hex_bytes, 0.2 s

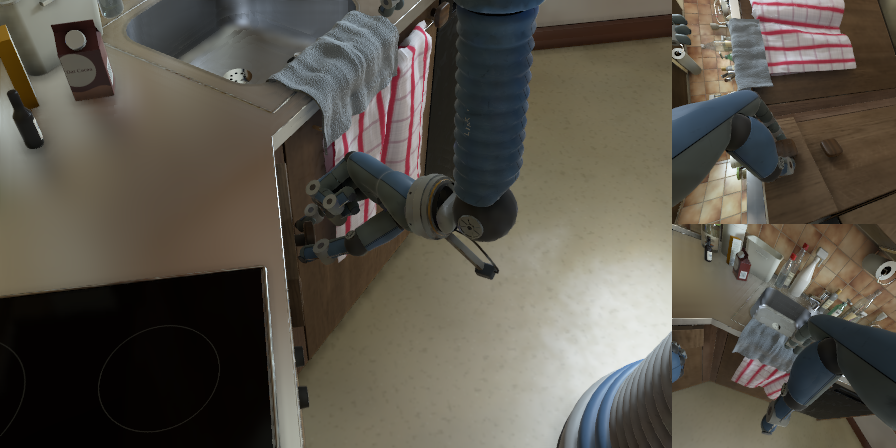R 141 601 993, 0 100 0, -76 0 64, 154, tips 26 -17 196, 37 167 199, 7 168 200, -22 168 194. L -67 820 729, -84 53 -11, 13 0 -99, 20, tips 27 -44 198, 28 -107 199, 11 -72 102, -18 -69 90. Camera 1637, -2 74 68, 100 3 0

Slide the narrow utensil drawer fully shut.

8018008008008008000008008008008008008008008008008008008007A880788A800800800F8E800800800800800800800800800800800800
